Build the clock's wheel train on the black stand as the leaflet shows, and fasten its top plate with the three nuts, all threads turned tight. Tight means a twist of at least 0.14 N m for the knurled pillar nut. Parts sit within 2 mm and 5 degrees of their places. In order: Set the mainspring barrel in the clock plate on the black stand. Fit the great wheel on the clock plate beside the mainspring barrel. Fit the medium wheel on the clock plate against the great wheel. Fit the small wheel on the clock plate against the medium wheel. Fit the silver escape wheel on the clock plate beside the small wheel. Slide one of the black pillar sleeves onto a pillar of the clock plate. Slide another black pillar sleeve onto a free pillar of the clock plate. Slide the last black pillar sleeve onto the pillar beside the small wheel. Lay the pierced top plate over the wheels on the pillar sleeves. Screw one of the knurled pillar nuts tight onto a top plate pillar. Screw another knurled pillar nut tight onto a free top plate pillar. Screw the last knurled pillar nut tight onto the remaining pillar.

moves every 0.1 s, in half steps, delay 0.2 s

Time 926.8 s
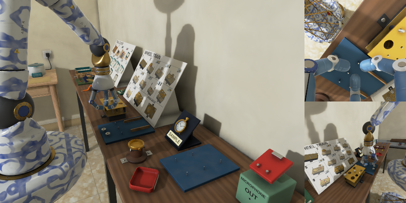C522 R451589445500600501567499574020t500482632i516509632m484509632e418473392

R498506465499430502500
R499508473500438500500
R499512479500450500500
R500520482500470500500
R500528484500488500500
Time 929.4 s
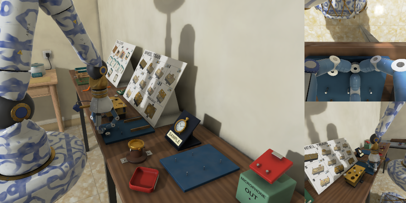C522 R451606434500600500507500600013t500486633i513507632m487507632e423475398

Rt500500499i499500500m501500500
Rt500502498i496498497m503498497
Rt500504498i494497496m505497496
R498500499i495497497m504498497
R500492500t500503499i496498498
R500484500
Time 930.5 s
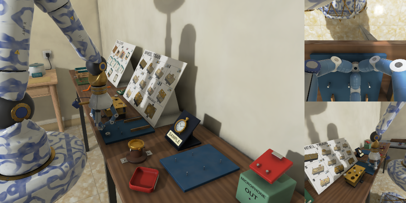C522 R451602434500600500507500600013t500486633i513507633m488507633e421474394

hold
hold
R500494500500494500500
R500488500500484500500
R502478501500470500500
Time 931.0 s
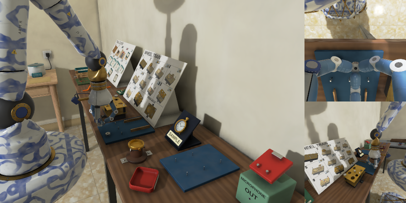C522 R450599434500600500506500600013t500486633i513507633m488507633e419473392

R503470503500458500500
R503468505500448500500
R504470511499442502500t500503497m504497497
R509474518499440502500t500504497i494498496
R512480523500440500500
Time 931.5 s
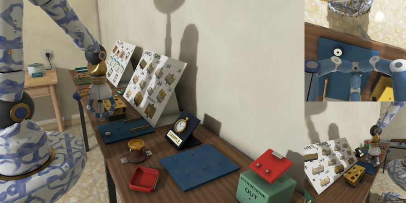C522 R451592435500600500470500595013t500486633i513507633m488507633e417472387

R516488528500438500500
R516492534500440500500i494497496
R518496538500440500500
R519498539501440498500
R519500539500440500500
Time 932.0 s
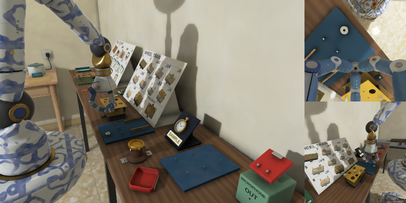C522 R455588444500600500419500559013t500486632i513507633m488507633e420473392

R519500539500440500500
R521500541503440500500
R519500539503440500500
R519500539500440500500
R520500542500438500500
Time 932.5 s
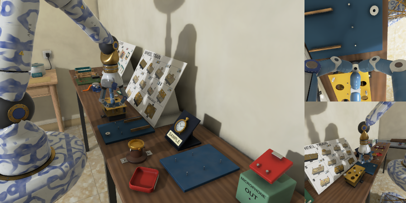C522 R460588453500600500401500511013t500486632i513507633m488507633e427476399

R521500541500440500500
R521500538503442500500e517514524
R517500532503448500500e515512520
R511500527501458498500
R507506516500474500500
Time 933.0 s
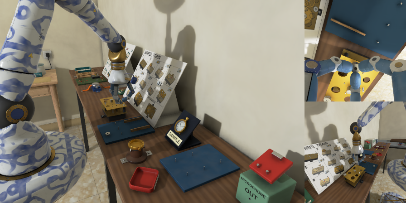C522 R466588464500600500410500456013t500486632i513507633m488507633e433481405

R504510508500488500500
Rt500503498i494498496m503497498
R500502500i495499497
hold
Rm503498498
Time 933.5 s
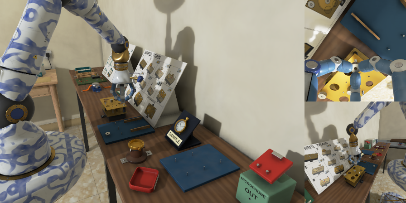C522 R467589468500600499419500441013t500486632i513507633m488507633e435482407

hold
R501500498
hold
R503502500
R501506498
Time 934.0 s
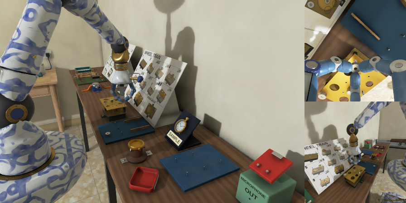C522 R467590467500600500419500441013t500486632i513508633m487507633e435482407

R500508500
R500510500
hold
hold
hold
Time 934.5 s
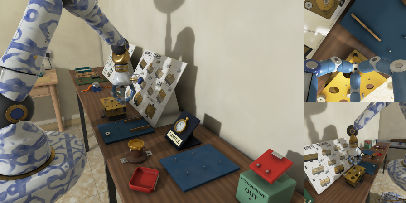C522 R467592467500600499419500441013t500486632i513508633m487507633e436483408

R500502500i495497497m504497497
R502504501t500503498m505497497
R502504501i495496496
R502504501501508498500i494496496
R500504500501546498500t500504497i493496495m506497496
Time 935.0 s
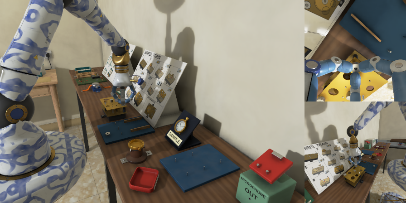C522 R467592467500600500419500442013t500486632i513508633m488507633e436483408

R500502500500588500500t500505497i492495495m506496496
R500502500500608500500
R500502500500614500500i492496495
R500502500500616500500
R500502500500616500500e476502517
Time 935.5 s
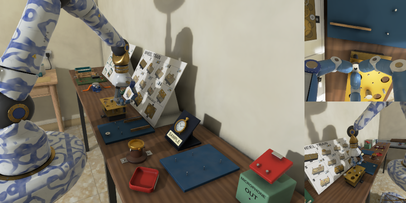C522 R467592467500600500401500513012t500486632i513508633m488507632e433483410

R499502502500614500500
R499502502500614500500
R500502503500616500500
R500502503498616499500
R500502503498616499500
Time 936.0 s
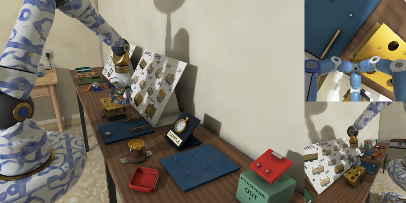C522 R467592467500600500475500597012t500486632i513507633m488507632e427483414

R500502503500614500500e475504518
R500502503501614498500
R500502503501616498500
R500502503500616500500
R500502503500614500500
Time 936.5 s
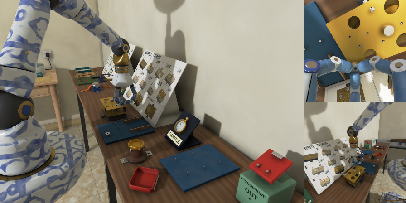C522 R467592467500600500574500568012t500486632i513507632m488507633e421484418

R500502503498614499500
R500502503498616499500e471512523
R500502503500616500500
R500502503501616498500
R500502503500616497500e470516524
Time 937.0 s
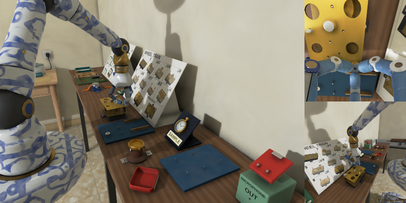C522 R467592467499600500595500467012t500486632i513507632m487507633e415486423

R500502503498614499500
R500502503500614500500
R502502501500616500500e470522527
R502502501500616500500
R500502503498616499500
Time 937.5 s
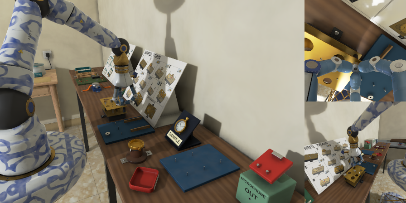C522 R467592467500600500516500401012t500486632i512508632m487508633e408491429

R499502502498614499500
R499502502498606499500
R499502502500568500500
Re490512510
R499502502500504500500
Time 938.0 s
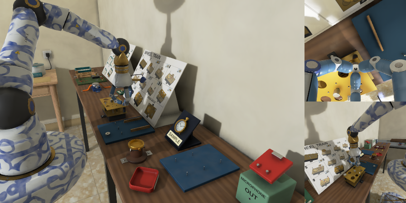C522 R468592467500600500439500421012t500486632i513508633m488508633e401497434

hold
Rt500504497i494497496m505497497
R499502502500498500500t500501499i498499499m502499499
R499502502500490500500t500499500i501500500m499500500
R500502500500450500500t500498500i501501500m499501500
R500504500500408500500t500497500i502501500m498501500
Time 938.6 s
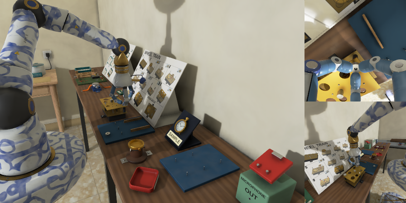C522 R467592467500600500439500421013t500486632i513508633m488508633e401497435

R502502501500390500500t500497500i503501500m497502500
R500500500502388501500t500495500i505502500m495503500
R500498500502386501500
R501498498502386501500e525480479
R500498500500386500500i501500500m499500500
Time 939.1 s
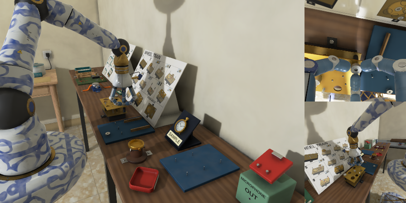C522 R467593467500600500542500409024t500480632i518511632m482511632e408491428

R500500500500388500500
R501500498502388501500t500499501
R501498498502386501500
R500498500500386500500
R500500500500388500500
